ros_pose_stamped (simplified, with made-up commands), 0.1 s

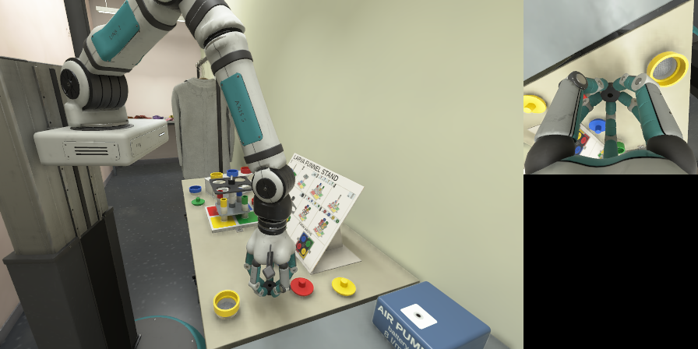R 498 -245 56, 0 0 -100, -46 89 0, 25, tips 0 -21 145, 19 -6 145, 12 16 145, -12 17 145, -20 -7 145. Base. Camera 442 -684 473, 7 94 -32, 100 -7 2
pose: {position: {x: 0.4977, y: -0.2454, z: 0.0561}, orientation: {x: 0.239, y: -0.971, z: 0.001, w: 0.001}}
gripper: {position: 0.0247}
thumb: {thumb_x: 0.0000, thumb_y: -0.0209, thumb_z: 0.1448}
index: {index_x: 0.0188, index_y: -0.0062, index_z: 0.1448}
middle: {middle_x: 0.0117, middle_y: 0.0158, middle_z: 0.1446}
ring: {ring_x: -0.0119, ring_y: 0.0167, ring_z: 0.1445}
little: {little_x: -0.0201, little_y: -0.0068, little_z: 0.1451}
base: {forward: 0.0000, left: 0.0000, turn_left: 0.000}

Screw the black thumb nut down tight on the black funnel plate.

pose: {position: {x: 0.4888, y: -0.2091, z: 0.0838}, orientation: {x: 0.291, y: -0.957, z: 0.001, w: 0.001}}
gripper: {position: 0.0097}
thumb: {thumb_x: 0.0000, thumb_y: -0.0122, thumb_z: 0.1405}
index: {index_x: 0.0048, index_y: -0.0016, index_z: 0.1373}
middle: {middle_x: 0.0039, middle_y: 0.0055, middle_z: 0.1376}
ring: {ring_x: -0.0038, ring_y: 0.0056, ring_z: 0.1381}
little: {little_x: -0.0050, little_y: -0.0018, little_z: 0.1375}
